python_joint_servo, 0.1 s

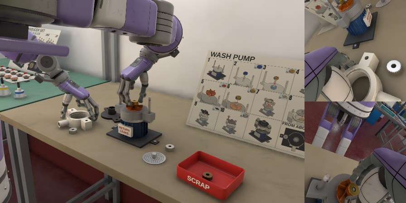R joints 90 0 -94 35 117 -100 -125, 469 0 128, 0 1 -100, -94 34 1, 29, tips 15 24 124, 23 69 125, 7 69 125, -10 40 66. L joints 91 61 -119 100 96 -18 -28, 417 223 26, 0 1 -100, -57 82 0, 96, tips 15 12 123, 24 -105 124, 6 -107 126, -10 -40 66. Torso joints 521. Base. Camera -167 -525 416, 77 55 -33, 59 -81 3
right.servo_j([1.578, 0.002, -1.635, 0.613, 2.046, -1.742, -2.176])
right.gripper.move(0.029)
right.move_thumb(0.015, 0.024, 0.124)
right.move_index(0.023, 0.069, 0.125)
right.move_middle(0.007, 0.069, 0.125)
right.move_ring(-0.010, 0.040, 0.066)
left.servo_j([1.592, 1.073, -2.080, 1.743, 1.673, -0.316, -0.483])
left.gripper.move(0.096)
left.move_thumb(0.015, 0.012, 0.123)
left.move_index(0.024, -0.105, 0.124)
left.move_middle(0.006, -0.107, 0.126)
left.move_ring(-0.010, -0.040, 0.066)
torso.move(0.521)
base.move(0.000, 0.000, 0.000)

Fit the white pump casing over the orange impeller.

right.servo_j([1.580, 0.001, -1.638, 0.615, 2.044, -1.740, -2.172])
right.gripper.move(0.024)
right.move_thumb(0.015, 0.028, 0.124)
right.move_index(0.023, 0.065, 0.125)
right.move_middle(0.007, 0.065, 0.125)
right.move_ring(-0.010, 0.040, 0.065)
